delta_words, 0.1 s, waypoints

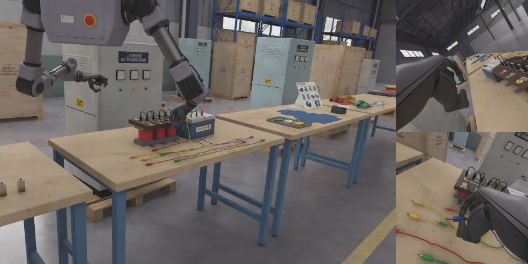R -91 394 1571, -19 96 -20, -64 3 77, 1, tips 14 33 109, 21 53 110, 5 45 63, -12 43 55, -28 40 51. L -534 268 1832, 48 80 36, -59 60 -53, 10, tips 15 -29 108, 22 -64 109, 5 -44 75, -11 -40 66, -27 -37 59. Base. Camera 552, 2 26 97, 100 -7 0

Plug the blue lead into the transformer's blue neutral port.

R up 45 away 47 tipaway 13 ccw 6 tipright 3 close 1t504516492i499486491m500500500r500499501l500500500 L right 0 tipaway 0 open 1t500501500i500500500m500500501r500500500l499500500 B500500500
